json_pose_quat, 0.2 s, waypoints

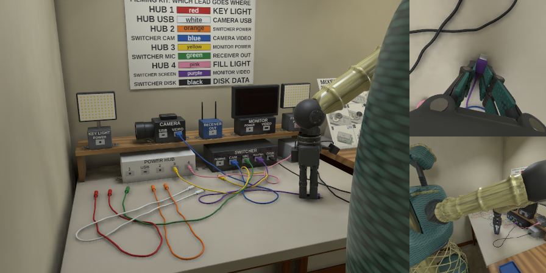R 500 -361 19, -5 -3 -100, -54 84 0, 19. Base. Camera 21 451 431, 73 -63 -26, -65 -76 -1
{"arm": {"position": [0.500, -0.361, 0.019], "rotation": [0.028, 0.282, -0.959, 0.008], "gripper": 0.019}, "base": [0.000, 0.000, 0.000]}

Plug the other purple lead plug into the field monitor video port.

{"arm": {"position": [0.501, -0.361, 0.034], "rotation": [0.028, 0.281, -0.959, 0.008], "gripper": 0.010}}
